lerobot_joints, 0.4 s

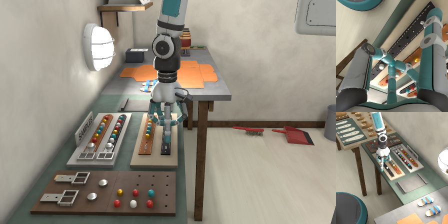R joints -9 61 108 2 11 -1, 499 72 39, 0 0 -100, 99 15 0, 9, tips 0 -12 132, 97 -31 142, 8 10 132, -8 11 132, -100 -32 140. Torso joints 867. Base. Camera 134 798 437, 41 -82 -40, -90 -44 -1
{"j1.pos": -9.0, "j2.pos": 61.1, "j3.pos": 107.8, "j4.pos": 1.8, "j5.pos": 11.0, "j6.pos": -1.5, "grip.pos": 6, "thumb_x.pos": 0.0, "thumb_y.pos": -12.3, "thumb_z.pos": 131.7, "index_x.pos": 97.2, "index_y.pos": -31.2, "index_z.pos": 141.9, "middle_x.pos": 7.7, "middle_y.pos": 10.0, "middle_z.pos": 131.7, "ring_x.pos": -7.7, "ring_y.pos": 10.7, "ring_z.pos": 131.7, "little_x.pos": -99.7, "little_y.pos": -32.3, "little_z.pos": 140.2, "t1.pos": 866.9, "forward.pos": 0.0, "left.pos": 0.0, "turn_left.pos": 0.0}

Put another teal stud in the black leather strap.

{"j1.pos": 0.7, "j2.pos": 63.8, "j3.pos": 100.0, "j4.pos": -2.1, "j5.pos": 18.0, "j6.pos": -22.0, "grip.pos": 0, "thumb_x.pos": 0.0, "thumb_y.pos": -7.8, "thumb_z.pos": 128.6, "index_x.pos": 99.2, "index_y.pos": -31.8, "index_z.pos": 141.0, "middle_x.pos": 4.9, "middle_y.pos": 6.4, "middle_z.pos": 128.6, "ring_x.pos": -4.7, "ring_y.pos": 7.1, "ring_z.pos": 128.6, "little_x.pos": -99.6, "little_y.pos": -32.2, "little_z.pos": 140.5, "t1.pos": 866.8, "forward.pos": -0.1, "left.pos": -0.2, "turn_left.pos": 0.0}
